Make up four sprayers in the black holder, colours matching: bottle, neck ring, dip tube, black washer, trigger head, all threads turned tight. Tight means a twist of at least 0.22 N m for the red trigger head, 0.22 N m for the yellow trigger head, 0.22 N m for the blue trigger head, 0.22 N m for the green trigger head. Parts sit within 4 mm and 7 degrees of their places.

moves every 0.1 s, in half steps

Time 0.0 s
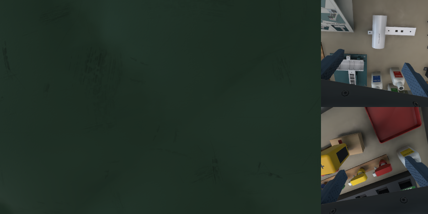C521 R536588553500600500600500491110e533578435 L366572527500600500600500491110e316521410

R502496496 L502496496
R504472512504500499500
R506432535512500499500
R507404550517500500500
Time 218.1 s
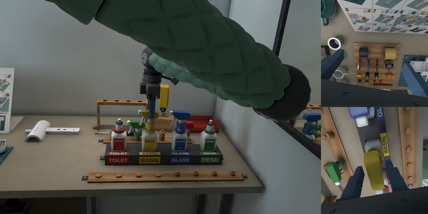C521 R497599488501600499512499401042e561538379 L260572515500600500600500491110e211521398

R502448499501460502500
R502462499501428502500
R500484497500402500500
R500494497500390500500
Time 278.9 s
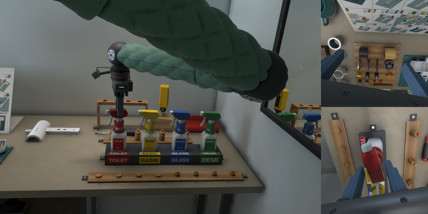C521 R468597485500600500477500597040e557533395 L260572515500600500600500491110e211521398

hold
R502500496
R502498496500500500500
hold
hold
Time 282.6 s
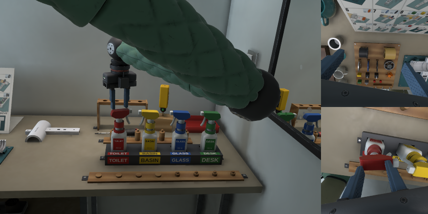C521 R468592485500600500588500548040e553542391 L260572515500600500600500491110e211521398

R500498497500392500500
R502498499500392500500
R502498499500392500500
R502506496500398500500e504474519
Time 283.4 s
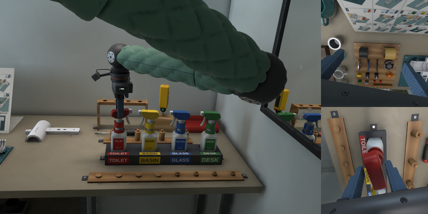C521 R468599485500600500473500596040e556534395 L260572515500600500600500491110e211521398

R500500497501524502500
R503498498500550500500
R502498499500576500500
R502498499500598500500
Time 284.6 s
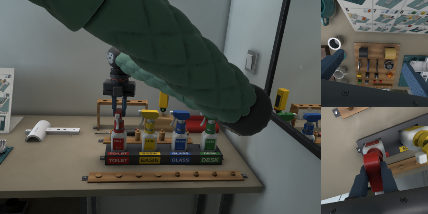C521 R468600485500600500599500488023e548552388 L260572515500600500600500491110e211521398

R503498498500604500500
R503498498500606500500
R500500497500608500500
R500500497502602499500
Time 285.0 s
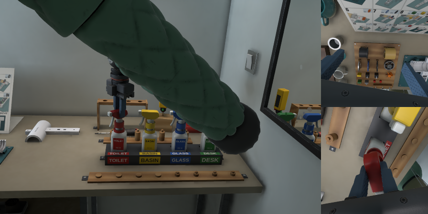C521 R468600485499600500568500427023e542562384 L260572515500600500600500491110e211521398

R502498496502564499500
R503498498500532500500
R503498498500516500500e491504512
R502498499499514498500
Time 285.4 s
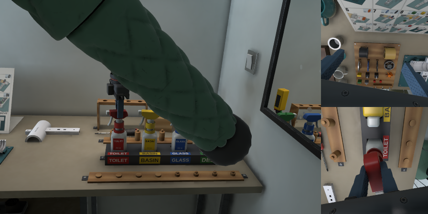C521 R468600485500600500530500405023e539567382 L260572515500600500600500491110e211521398

R502496499500514500500
R503496498500514500500
R503496498500514500500
R500498497500514497500
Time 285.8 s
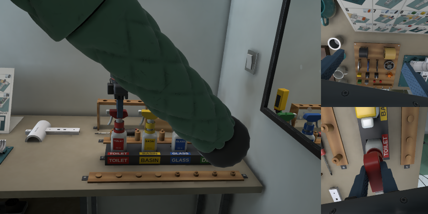C521 R468600485499600500520500402023e538568382 L260572515500600500600500491110e211521398

R500498497500514497500
R503498498500514500500
R503498498500514500500
R503498498500514500500
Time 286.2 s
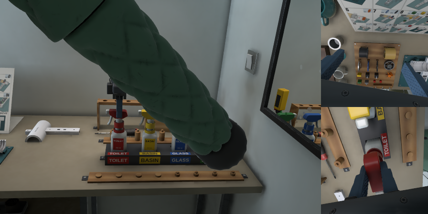C521 R468600485500600500511500401023e536569381 L260572515500600500600500491110e211521398

R503498498500500500500
hold
hold
hold
R500496497
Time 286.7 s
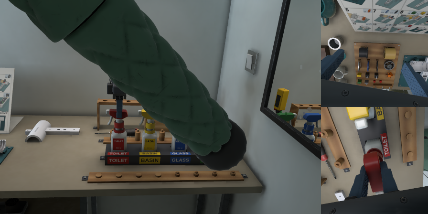C521 R468600485500600500511500401023e536569381 L260572515500600500600500491110e211521398

R500496497500500500519
hold
hold
hold
hold
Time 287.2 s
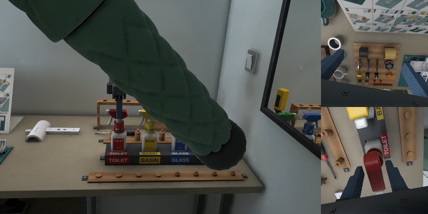C521 R468600485500600500511500401042e536569381 L260572515500600500600500491110e211521398

R502490499e503490515
R502476499e519470523
R502454496e527456530
R501428494e540434540
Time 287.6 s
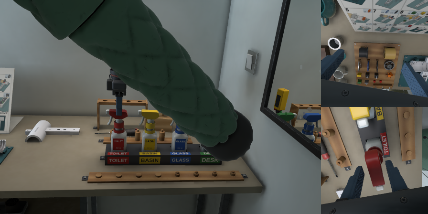C521 R467595485500600500511500401042e541563384 L260572515500600500600500491110e211521398

R496416478e550420538
R490416455e552418527
R483430436500500500500e542438509
R480444425e530458498
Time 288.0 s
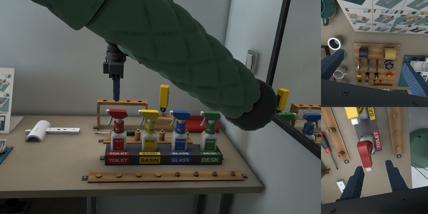C521 R465578477501600500511500401042e552547388 L260572515500600500600500491110e211521398

R483462436e524464499
R487474455e519468506
R495486476
R498496491
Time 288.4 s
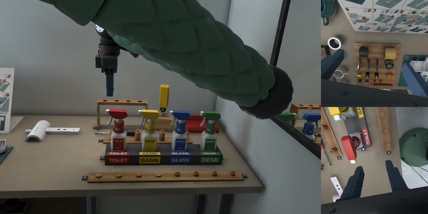C521 R462573467501600500511500401042e557540387 L260572515500600500600500491110e211521398

hold
hold
hold
hold
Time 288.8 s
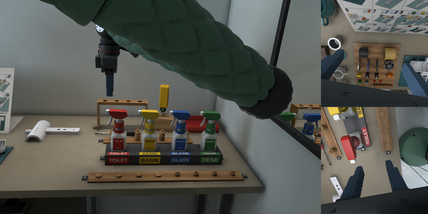C521 R462573467500600500511500401042e557540387 L260572515500600500600500491110e211521398

hold
hold
hold
hold
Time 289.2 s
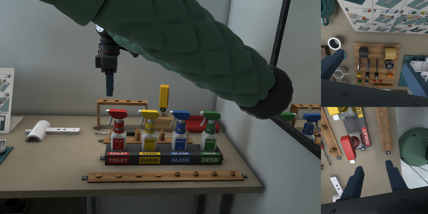C521 R462572467500600500511500401042e557540387 L260572515500600500600500491110e211521398

hold
hold
hold
hold
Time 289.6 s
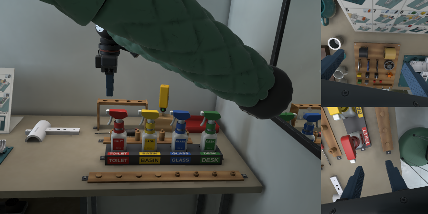C521 R462573467500600500511500401042e557540387 L260572515500600500600500491110e211521398

done
